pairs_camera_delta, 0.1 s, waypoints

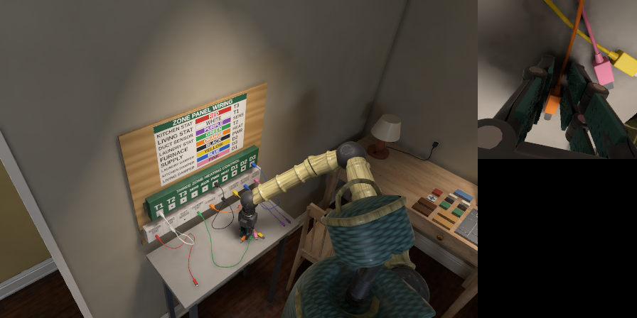R 36 370 1628, -6 79 61, 85 36 -39, 19. Camera 1332, 5 -78 -63

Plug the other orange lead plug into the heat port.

position x=-2 y=+3 z=+5 rotation rx=-0.2 ry=-0.1 rz=+0.2 grip=+1
